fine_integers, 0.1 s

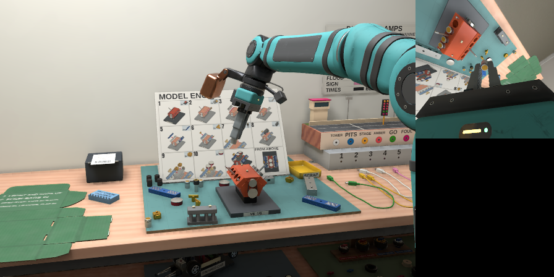R 616 375 219, -12 33 -94, -95 23 20, 15. Camera -433 289 473, 96 15 -24, 15 -99 -1
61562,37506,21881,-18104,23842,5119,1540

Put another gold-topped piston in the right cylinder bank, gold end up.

62655,33236,22584,-13874,26368,7506,819
